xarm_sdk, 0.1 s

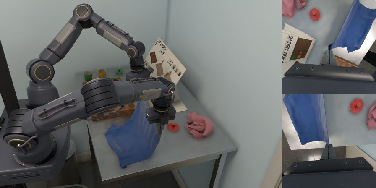R 559 -126 138, -1 3 -100, 99 15 -1, 2. L 519 136 160, 7 -13 -99, -88 -48 0, 2. Base. Camera 323 -946 900, 15 81 -56, 98 -17 2
right.set_servo_cartesian([558.6, -125.9, 137.5, -179.5, -1.8, 98.4])
right.set_gripper_position(14)
left.set_servo_cartesian([519.1, 135.8, 159.8, 179.8, -8.5, -61.5])
left.set_gripper_position(13)
base.move(0.0, 0.0, 0.0)

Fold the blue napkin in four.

right.set_servo_cartesian([575.9, -124.9, 86.4, -179.9, -1.8, 98.6])
right.set_gripper_position(0)
left.set_servo_cartesian([536.0, 140.6, 107.7, 180.1, -5.3, -61.9])
left.set_gripper_position(0)
